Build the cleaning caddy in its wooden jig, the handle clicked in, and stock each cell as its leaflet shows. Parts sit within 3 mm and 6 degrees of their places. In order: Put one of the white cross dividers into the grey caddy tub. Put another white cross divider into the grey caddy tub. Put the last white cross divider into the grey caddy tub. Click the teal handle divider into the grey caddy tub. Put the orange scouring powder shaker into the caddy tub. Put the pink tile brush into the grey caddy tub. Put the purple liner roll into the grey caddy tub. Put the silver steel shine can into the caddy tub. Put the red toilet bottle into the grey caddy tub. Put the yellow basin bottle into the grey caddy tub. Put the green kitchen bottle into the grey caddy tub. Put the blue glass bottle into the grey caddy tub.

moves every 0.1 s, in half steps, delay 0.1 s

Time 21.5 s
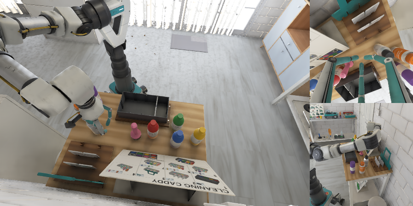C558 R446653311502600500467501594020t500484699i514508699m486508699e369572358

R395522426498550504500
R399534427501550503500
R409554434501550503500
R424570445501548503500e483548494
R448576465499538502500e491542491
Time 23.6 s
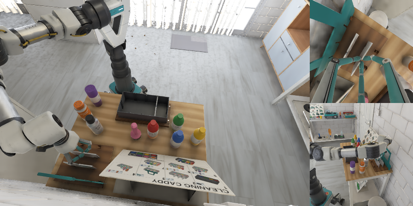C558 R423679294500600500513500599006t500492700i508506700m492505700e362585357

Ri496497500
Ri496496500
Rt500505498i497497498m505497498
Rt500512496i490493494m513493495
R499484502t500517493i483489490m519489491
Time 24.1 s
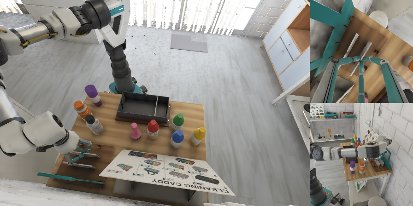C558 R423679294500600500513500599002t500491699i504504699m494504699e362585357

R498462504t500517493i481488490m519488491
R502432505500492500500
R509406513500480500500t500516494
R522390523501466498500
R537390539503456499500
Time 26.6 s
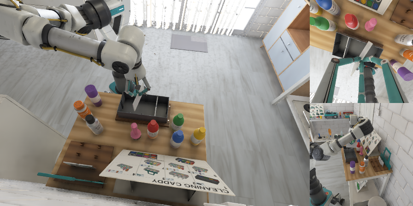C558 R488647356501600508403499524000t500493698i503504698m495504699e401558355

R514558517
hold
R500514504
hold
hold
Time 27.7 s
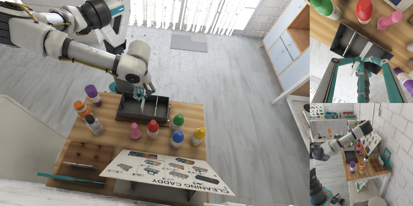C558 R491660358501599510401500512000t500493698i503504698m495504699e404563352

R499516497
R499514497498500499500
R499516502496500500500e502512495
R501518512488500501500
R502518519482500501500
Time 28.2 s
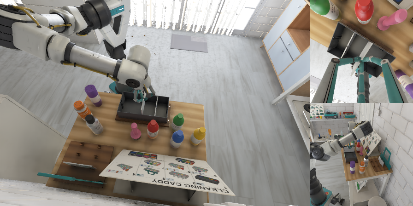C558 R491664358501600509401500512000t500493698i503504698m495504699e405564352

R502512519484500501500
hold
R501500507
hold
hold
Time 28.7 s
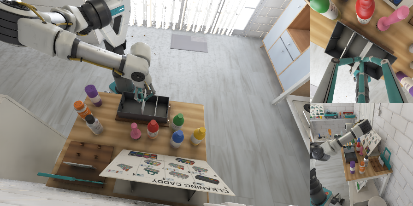C558 R491666360501600501401500512000t500493698i503504698m495504699e408561353

hold
R499512502
R499530502
R499548502
R501558503
R501558503t500515495i482487491
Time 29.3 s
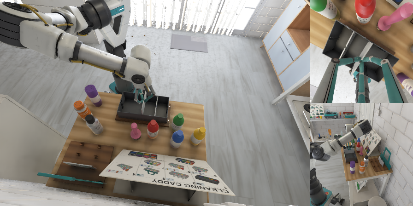C558 R491671359501600501401500512000t500493698i503504698m495504699e409564352

R501550503
R499536502
R501524503t500512496i486490493m514491494
Rt500504499i495496498m505497498
R500506504t500499500i501500500m499500500
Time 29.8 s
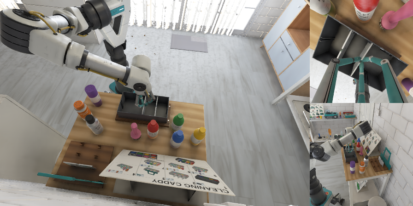C558 R491680359500600501401500512000t500492699i503504699m495504699e412566350

Rt500499500i501500500m499500500
Rt500498500i501500500m499500500
Rt500498500i502501500m498500500
Rt500494500i507503500m494503500
Rt500494500i509504500m492503500
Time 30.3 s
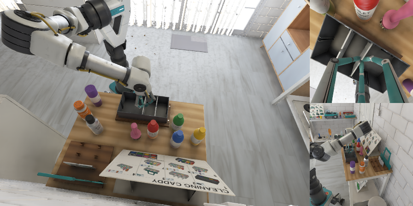C558 R491681359501600501401500512009t500487699i508506699m491506699e412566350

Rt500497500i507502500m495502500
Rt500499500
hold
hold
R499476502
R498452499500496500500e477494503
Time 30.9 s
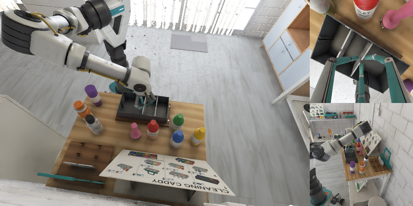C558 R491680359500600501401500512020t500484699i514508699m486508699e412566351

R489420491500484500500e458490505
R477402478500472500500
R459400455500460500500
R441412436500454500500
R427430420500450500500
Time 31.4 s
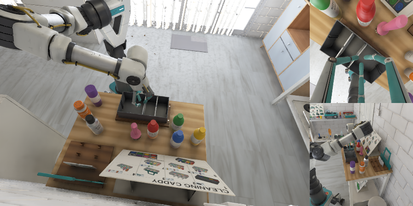C558 R486663353501600501400501493020t500484699i514508699m486508699e400564352

R420446411499450502500
R415458406497450501500e413538502
R414466404497450501500e420542503
R413474403497450501500e424546503
R413478403499448502500
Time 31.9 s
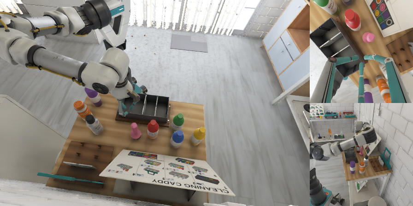C558 R469655334501600501408501460020t500484699i514508699m486508699e382570353

R413484403499448502500
R413486403499448502500
R412490400497450501500
R411492402497450501500
R411496402497450501500e468536503
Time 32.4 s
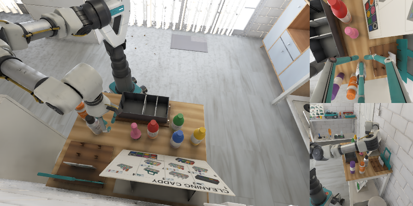C558 R452653314500600501428501431020t500484699i514508699m486508699e372577354

R411500402497450501500
R411504402497450501500
R412510400497450501500
R412520405497450501500
R417532407497448501500
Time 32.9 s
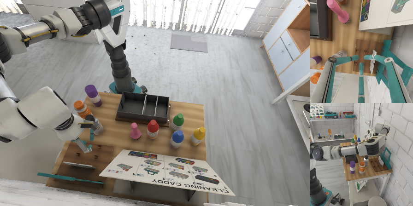C558 R434654293500600501456501410020t500484699i514508699m486508699e368582355

R426554418497450501500
R439570432497452501500
R458576457497462501500
R476566476497474501500
R490544493498486499500
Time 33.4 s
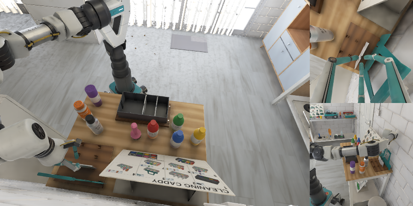C558 R422668280500600500484500401020t500484699i514508699m486508699e369587353

hold
hold
hold
hold
R499512506
R498526508e502516495
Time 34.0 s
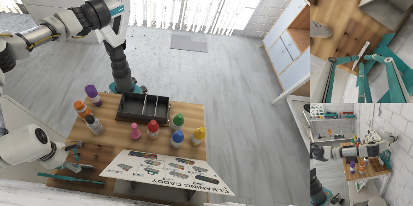C558 R422671280500600500487500401020t500484699i514508699m486508699e369588353

R496538509501500503500e502524495
R498538505t500502500i498499500m502499500e504520495
R499532506t500505500i496498500m504498500
R500522504
Rt500505500i496498500m504498500
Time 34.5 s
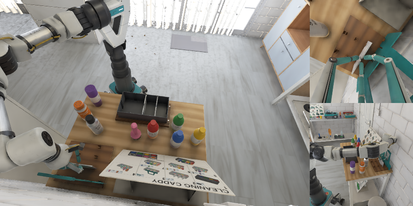C558 R421678280499600500487500401013t500487699i512507699m489507699e369591352

Rt500505500i496498500m504498500
Rt500505500m504498500
R500498504t500499500i496497500m499500500
Rt500499500i496497500
Ri496497500
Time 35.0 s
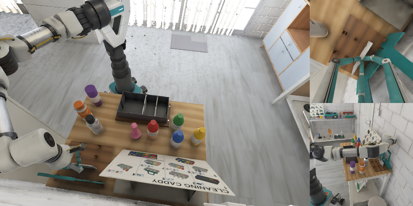C558 R421679280499600500487500401006t500490700i507505700m492505699e369591352

Ri499499500m500499500
Rt500507497i493495496m508495497
R500486504t500514494i485490492m516491493
R501464503t500517493i481488490m519489491
R504432506500508500500i482488491
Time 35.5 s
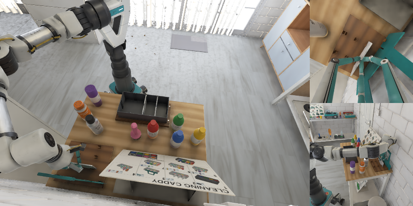C558 R421679280499600500487500401000t500492698i503504699m494504698e369591352

R512402512500522500500
R526388525502536501500
R544388538502544501500
R561400554504548502500
R575414567503550503500
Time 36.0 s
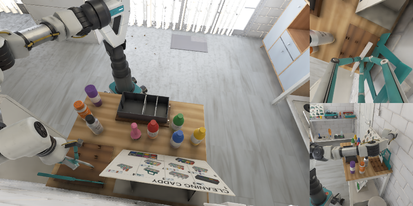C558 R426660284500600501469501405000t500492698i503504698m495504698e370583353

R581428579503550503500e522468499
R584440585504552502500
R585450592504552502500
R584458596504552502500
R581464601504550502500
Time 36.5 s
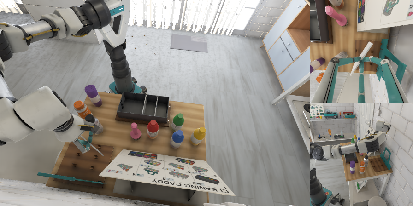C558 R442648299499600503438501422000t500492698i503504698m495504698e374576354

R579470606504550502500
R574472608502552501500e517480501
R572478612502552501500
R567480614502552501500
R562484619504552500500
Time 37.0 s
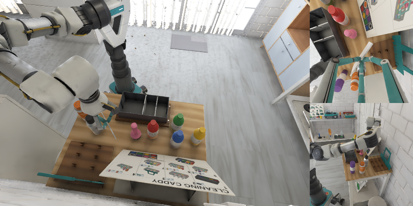C558 R458642320498600505415501448000t500492698i503504698m495504698e378570355

R557488621504552500500
R553496623504550500500
R549506624504550502500
R545516624504550502500e517486501
R536536618504552502500e516492499
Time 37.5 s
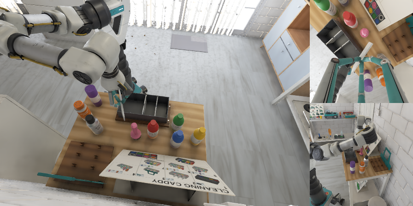C558 R469642344500600507402501481000t500492698i503504698m495504698e382563356

R530558604504552500500
R520572577504544500500
R511572549503532499500
R504558524502518501500
hold
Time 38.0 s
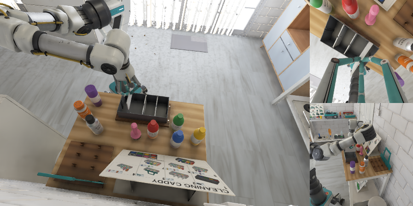C558 R474654360501600508401500511000t500492698i503504698m495503698e386563355

R500514504500504500500i483487491
hold
hold
hold
R498508504499496497500
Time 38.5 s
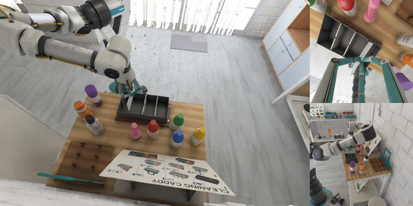C558 R474657361501600509401500513000t500492698i503503698m495503698e387564355

R498516504500492496500
R497524503
R499522502
R500520500
R499516497498500499500
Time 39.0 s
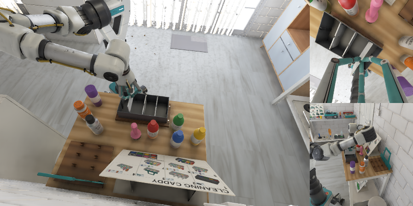C558 R474661361503600509401502510000t500492698i503503698m495503698e386566354

R498516499
R500516504494500499500
R501518512488500501500
R502518519483500503500
R503512517484500501500
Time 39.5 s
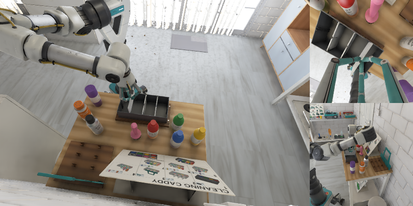C558 R474665361503600504401502510000t500492698i503503698m495503698e388565354

hold
hold
hold
hold
R499514502
R499530502e503524488
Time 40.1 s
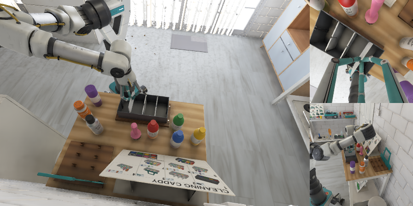C558 R474666362502600499401503510000t500492698i503503698m495503698e389563354

R499548502e507526485
R501556503
R498556504
R500550504
R500538504
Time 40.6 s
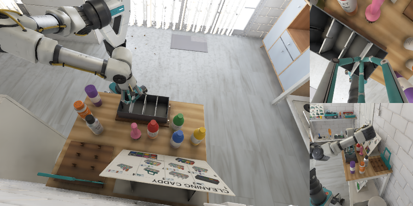C558 R474676362502600500401502510000t500492698i503503698m495503698e392567352

R501524503500500500500t500511496i487490493m513492494
R501512503t500504499i495496498m504497498
R499504502t500499500i501500500m499500500
Rt500499500i501501500m499501500
Rt500498500i502501500m499501500
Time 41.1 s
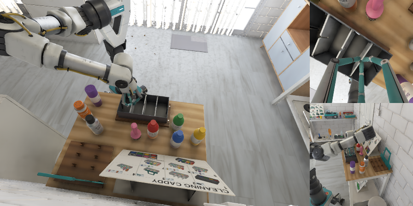C558 R474680362502600500401502510003t500490699i504504699m493504698e394568351

Rt500498500i502501500m498501500
Rt500495500i507503500m496502500
R501498503t500495500i508503500m495502500
Rm496502501
Ri503501501m497501501
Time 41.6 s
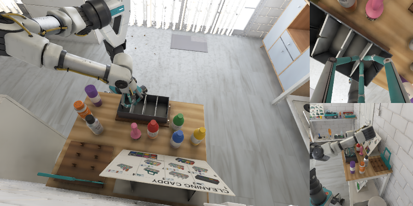C558 R474681362502600500401502510017t500484699i513508699m488507699e394568351

Rt500500501m498501501
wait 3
R500476504
R497452501500498500500
R493418490499486502500
R483396475498472504500t500498500i502500500m498501500e447494515
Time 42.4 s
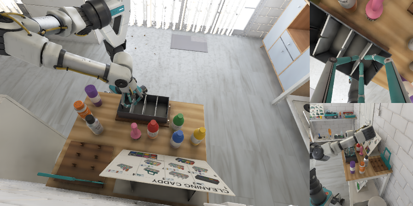C558 R474677361502600500400502509019t500484700i514509700m486508699e391566352

R471392449497460503500t500495500i504502500m496502500e437502517
R458400428496454505500e427514515
R449414410496450505500i502501500
R442426401498450505500
R438436395498450505500
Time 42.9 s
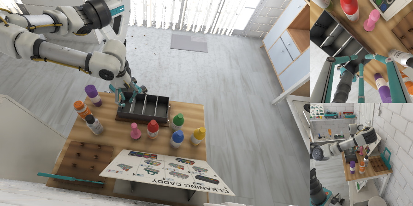C558 R467658349501600498402500481028t500479700i518510700m482510699e378568356

R435442391495450506500
R434448389495450506500
R435452387495450506500
R435458387495450506500
R433460386495450506500e478524501
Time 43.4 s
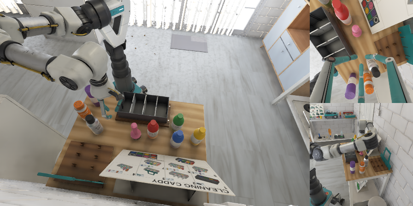C558 R454647326499600496414497449028t500479700i518510700m482510699e370572357

R433462386493448506500
R432464385493448506500
R432466385495450506500
R432466385495450506500
R432468383496450505500
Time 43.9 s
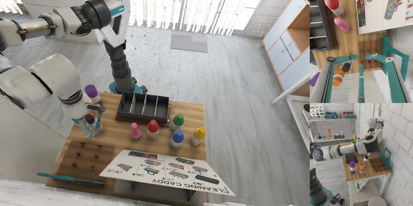C558 R439640300497600492440492421028t500479700i518510700m482510699e368574357

R432470383494450504500
R431472382494450504500
R432476383493450506500
R435482387493450506500e544506476
R439492397495454506500
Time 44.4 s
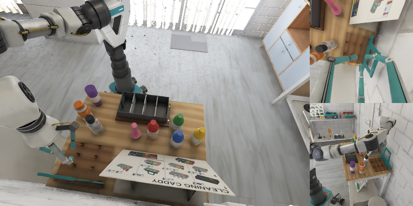C558 R427635278498599489467489406028t500479700i518510700m482510699e373573355

R454510424496464505500
R471524454497476503500
R487524481
hold
hold
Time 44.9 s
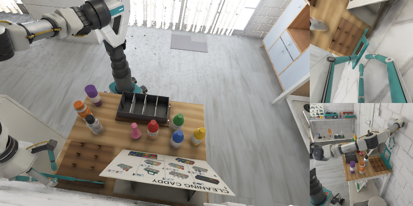C558 R419638264499599487487487402028t500479700i518510700m482510699e377576353

hold
hold
hold
R499510506497500501500
R499524506
R499536506
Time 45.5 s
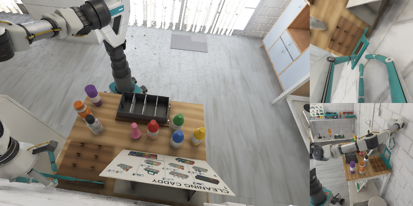C558 R419639264498599486487486402028t500479700i518510700m482510699e376576353

R498538504t500504500i497498500m503499500
R500532504t500506500i495497500m504498500
R500522504t500506500i495497500m504498500
Rt500506500i495497500m504497500
Rt500506500i495497500m504497500
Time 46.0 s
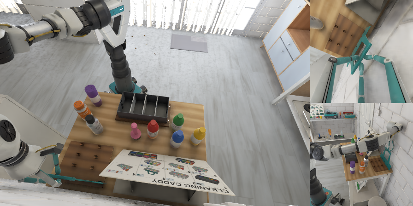C558 R419646264498599486487486402017t500486700i513507700m486508699e375578353

Rt500501500i495497500m504497500
Rt500500499i494496499m505497500
Ri494495499m505496499
Ri494495499m506496499
Ri494496499m505496499
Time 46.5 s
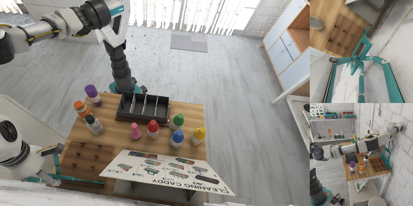C558 R419647265498599486487486402010t500485700i507505700m491506700e375579353

Rt500501500m505496500
R498490504t500503499i497497498m502498499
R498478504t500509497i490493495m509494495
R500458504t500515494i482488491m517490491
R501434507t500518493i479486489m521487489
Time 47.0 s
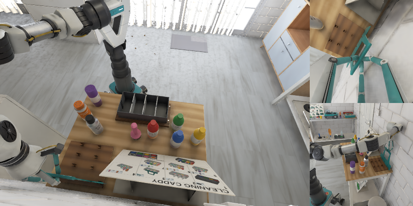C558 R419645264498599486487486402006t500485700i504504700m494504700e375578353

R502412514
R503394523
R507386543e501470512
R508384563e487470518
R514390585
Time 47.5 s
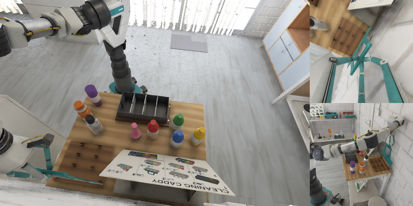C558 R420628268499599486487486402004t500486699i503504699m495504699e375571355

R519402603502500501500
R526414617
R533430625504500500500
R539442630
R547452632
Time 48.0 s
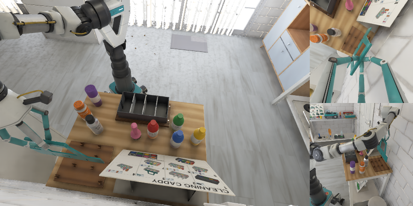C558 R424610289499599486487486402004t500486699i503504699m495504699e367566362

R554462632504500500500e483470527
R561470631e491458529
R568476630506502501500
R576482627
R583488622
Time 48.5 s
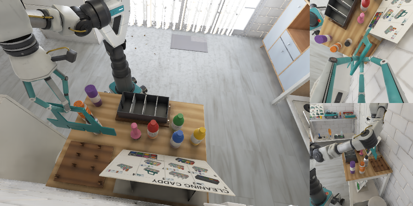C558 R436604314498599488487488402004t500486699i503504699m495504699e365559367

R588492615505500498500
R595494609
R601496606505500498500
R606500599
R612504595505500498500e573460498
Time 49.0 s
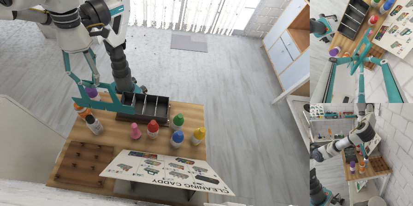C558 R455603336498599490486490401004t500486699i503504699m495504699e374549369

R616512588e581472491
R618518583e587478487
R618528574503500497500
R613536565503500497500
R599548554
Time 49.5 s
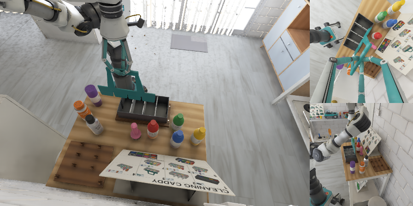C558 R478606353498600492486492401004t500486699i503504699m495504699e393542368

R578558540503500499500e566514475
R554566527e545534464
R528572515503498499500e522540462
R512568508
R502556505
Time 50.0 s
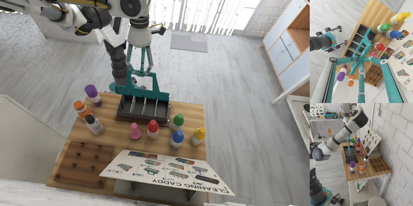C558 R491619359498600494487494401004t500486699i503504699m495504699e403546364

R500538504
hold
hold
hold
hold
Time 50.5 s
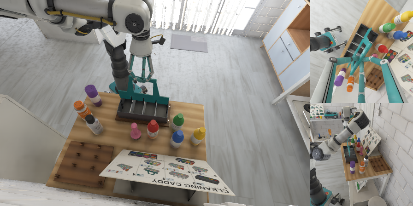C558 R491626359499600494487494401004t500486699i503504699m495504699e403547362

R501494503495498498500
R502492501491498496500
R502494501491498496500
hold
R499500502
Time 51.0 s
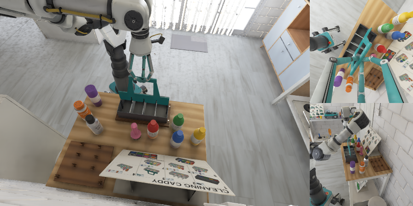C558 R492625358501600490488490401004t500486699i503504699m495504699e402546363

hold
hold
hold
hold
R501504503497498501500
